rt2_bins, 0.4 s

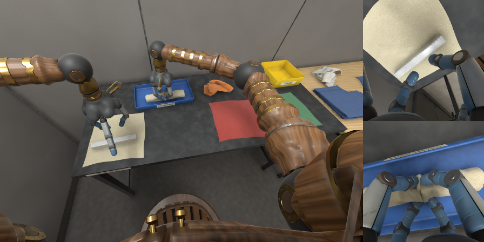R 767 -15 33, 0 0 -100, 82 57 0, 32, tips 0 -26 179, 19 -14 174, -5 25 178, -22 15 176. L 508 225 131, -1 0 -100, 14 -99 0, 36, tips 0 28 179, 146 0 157, 0 -28 179, -146 0 157. Base. Head -10 54. Camera 110 -11 653, 58 -10 -81, -17 -99 0

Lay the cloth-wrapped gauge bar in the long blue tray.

0 128 127 126 128 128 128 156 128 97 135 163 134 139 130 164 139 90 123 139 128 128 128 128 128 128 207 128 128 128 128 128 128 128 128 128 128 128 128 128 128 128 128 128
